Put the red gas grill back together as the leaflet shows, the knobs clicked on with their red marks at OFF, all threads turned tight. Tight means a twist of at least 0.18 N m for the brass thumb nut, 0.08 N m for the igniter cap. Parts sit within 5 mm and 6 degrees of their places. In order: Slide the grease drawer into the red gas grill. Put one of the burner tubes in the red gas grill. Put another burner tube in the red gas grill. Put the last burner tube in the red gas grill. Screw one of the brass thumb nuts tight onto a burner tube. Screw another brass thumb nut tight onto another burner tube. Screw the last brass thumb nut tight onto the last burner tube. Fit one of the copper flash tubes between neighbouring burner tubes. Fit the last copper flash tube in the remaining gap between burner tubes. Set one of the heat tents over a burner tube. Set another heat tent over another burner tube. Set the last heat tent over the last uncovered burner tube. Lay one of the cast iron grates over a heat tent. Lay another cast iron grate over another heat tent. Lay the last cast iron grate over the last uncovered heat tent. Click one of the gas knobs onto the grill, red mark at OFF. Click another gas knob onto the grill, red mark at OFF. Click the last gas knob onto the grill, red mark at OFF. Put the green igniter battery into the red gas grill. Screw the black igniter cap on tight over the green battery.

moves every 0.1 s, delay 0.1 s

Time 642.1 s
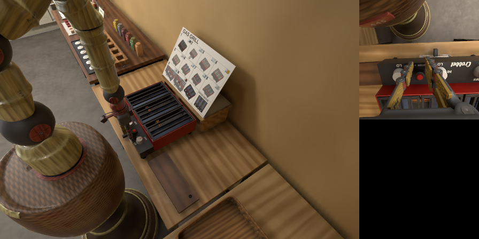C552 R436711393500600500447500585032e429538383

R525499512500501500500
R524499511
R513499510e514501518
R500499507e503502515
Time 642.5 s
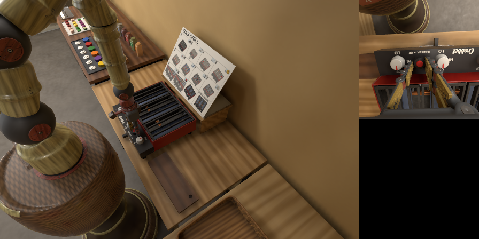C552 R445711399499600500447499585032e437538388

R487499498
R479499490
R473499483
R476499484e482501486
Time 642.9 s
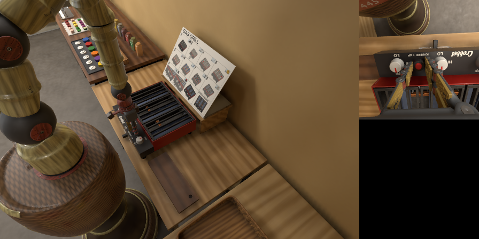C552 R441711397500600500447500585033e435538389

R486499487
R499499491e502501495
R513498500
R520499507
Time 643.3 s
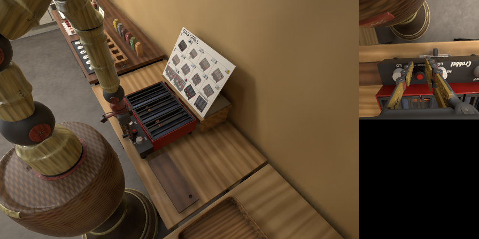C552 R437711394500600500447500585032e429538384

R525500512
R523500511
R513500510e514502519
R500499507
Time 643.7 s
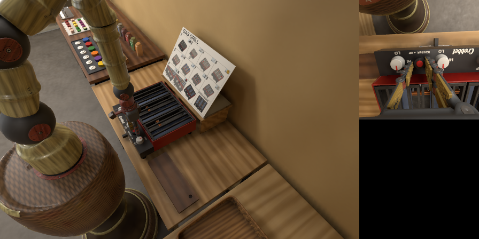C552 R445711399499600500447499585032e437538387

R487499499e492501508
R479499490
R473499483
R476499484
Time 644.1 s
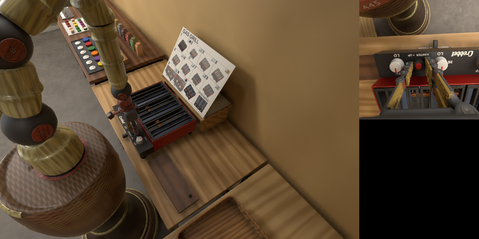C552 R441712397500600500447500585033e435538389

R486499487e491501489
R499499491e502501495
R513499500e513501503
R521499508
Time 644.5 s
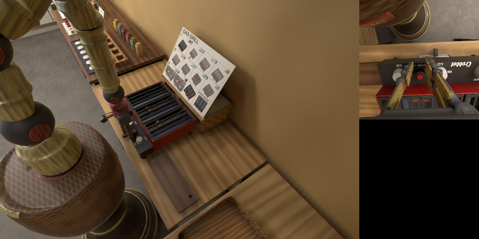C552 R436711393500600500447500585032e429538384

R525499513
R524499511
R515499505e515501512
Re507501508
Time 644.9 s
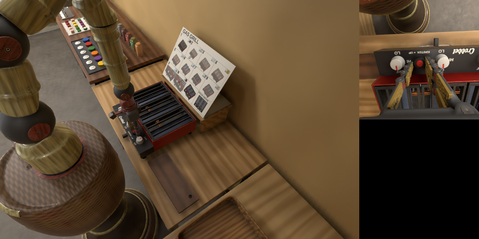C552 R445712399499600500447499585033e437538388

R500498496
Re503501506
Re503501506
Re504501506
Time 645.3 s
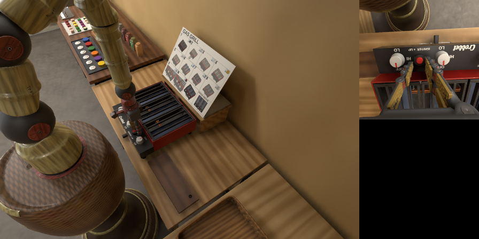C552 R446711399500600501448499585033e438538388

Re504501506
Re504501506
Re504501506
Re502501504
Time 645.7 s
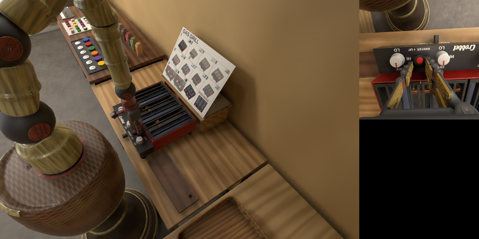C552 R446711399500600501448499585033e438538388

Re502501504
Re502501504
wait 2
R497499500
R493499503
R486499498
